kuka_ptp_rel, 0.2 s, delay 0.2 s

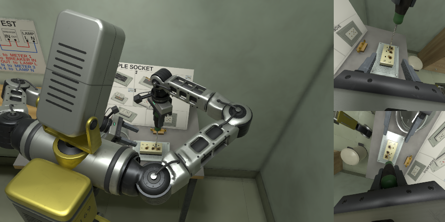R joints 106 34 -96 109 -78 88 114, 398 -100 204, 1 0 -100, 64 77 1, 29. L joints 71 49 -103 126 -154 18 41, 366 -11 99, 30 -83 -47, -94 -34 0, 70. Torso joints 395. Base. Camera -283 -329 925, 71 21 -68, 35 -93 8

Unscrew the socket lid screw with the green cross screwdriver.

R: PTP_REL {A1 -0.96, A2 0.17, A3 -0.20, A4 0.29, A5 -0.96, A6 -0.56, A7 -7.06}
R: GRIP(0.0)
L: PTP_REL {A1 -0.16, A2 -0.04, A3 0.01, A4 -0.13, A5 -0.11, A6 -0.08, A7 -0.02}
SET_torso({t1 0.9})
